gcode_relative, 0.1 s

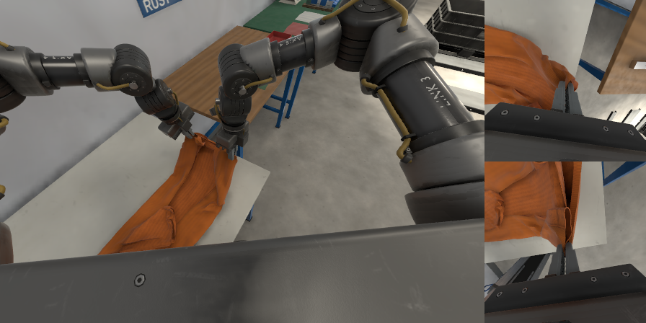R 450 0 205, -11 8 -99, 79 -59 -14, 5. L 559 153 204, 22 -17 -96, 77 -58 27, 3. Base. Head -5 58. Camera 119 -6 691, 53 -5 -85, -9 -100 0

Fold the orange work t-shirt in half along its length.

T1 G91 G1 X0.0 Y0.0 Z0.0 A0.0 B0.0 C0.0 S1.9
T2 G91 G1 X-0.1 Y0.4 Z0.1 A0.0 B0.0 C0.0 S1.5
